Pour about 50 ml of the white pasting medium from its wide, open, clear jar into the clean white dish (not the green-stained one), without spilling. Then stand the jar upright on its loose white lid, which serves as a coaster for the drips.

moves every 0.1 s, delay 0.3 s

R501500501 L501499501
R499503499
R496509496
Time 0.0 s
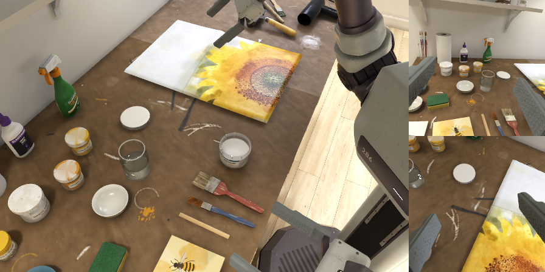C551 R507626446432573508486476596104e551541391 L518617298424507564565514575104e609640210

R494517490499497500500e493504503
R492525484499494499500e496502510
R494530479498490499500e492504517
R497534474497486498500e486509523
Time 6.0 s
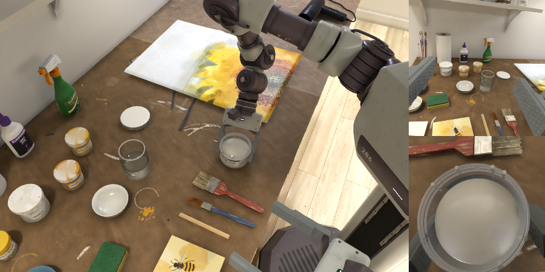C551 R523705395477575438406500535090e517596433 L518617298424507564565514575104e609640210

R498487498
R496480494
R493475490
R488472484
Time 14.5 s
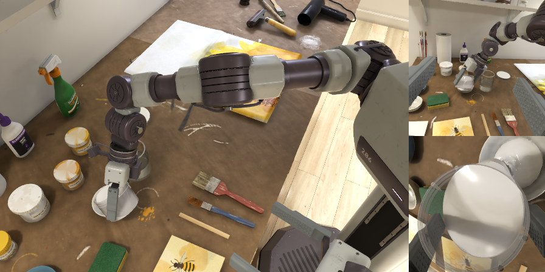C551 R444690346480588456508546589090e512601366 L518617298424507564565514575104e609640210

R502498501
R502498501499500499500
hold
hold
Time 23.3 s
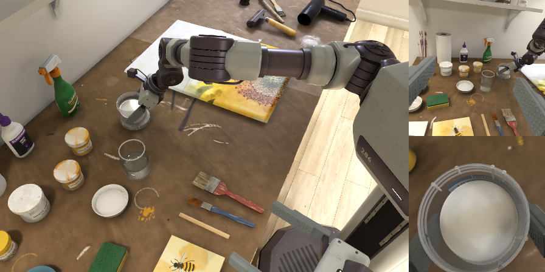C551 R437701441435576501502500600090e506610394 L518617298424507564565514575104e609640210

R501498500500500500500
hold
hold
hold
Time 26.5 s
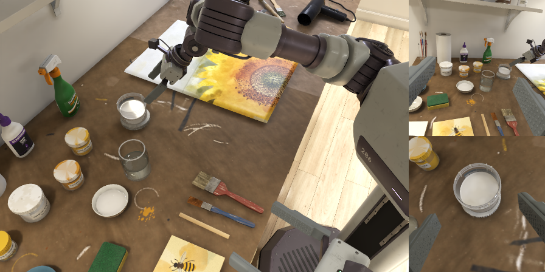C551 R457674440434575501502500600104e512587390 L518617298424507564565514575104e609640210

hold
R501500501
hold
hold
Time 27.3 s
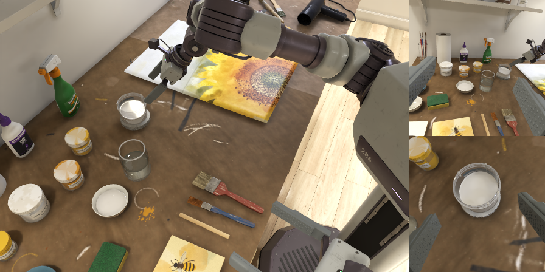C551 R457674440434575501502500600104e512587390 L518617298424507564565514575104e609640210

hold
hold
hold
hold
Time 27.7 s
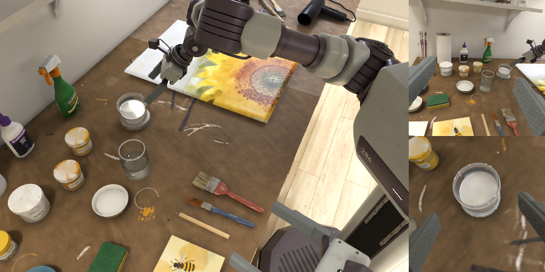C551 R457674440434575501502500600104e512587390 L518617298424507564565514575104e609640210

hold
hold
hold
hold
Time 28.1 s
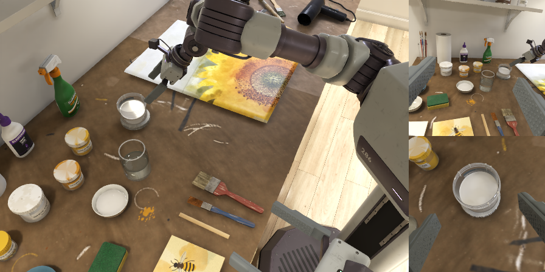C551 R457674440434575501502500600104e512587390 L518617298424507564565514575104e609640210

hold
hold
hold
hold
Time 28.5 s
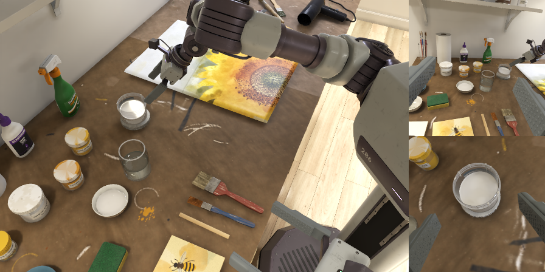C551 R457674440434575501502500600104e512587390 L518617298424507564565514575104e609640210

done
